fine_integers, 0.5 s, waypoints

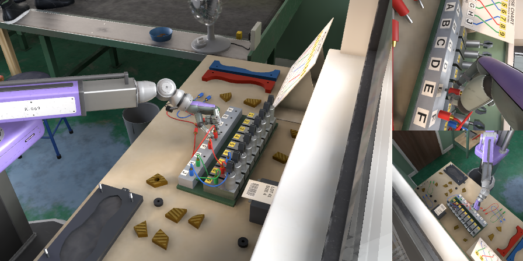R 712 403 74, 59 -44 -68, 61 79 2, 0, tips 16 34 122, 16 59 122, 7 33 73, -8 29 65, -17 31 58. Base. Camera 1142 -647 962, -34 71 -61, 92 40 -4
71220,40308,7432,7605,22073,-3076,0,1646,3439,12194,1623,5894,12153,671,3260,7286,-835,2904,6533,-1730,3082,5794,0,0,0

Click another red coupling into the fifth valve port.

71217,40271,7013,7599,22066,-3094,0,1731,4343,11890,1774,5089,11952,671,3256,7293,-891,2910,6379,-1624,3096,5888,42,-26,8
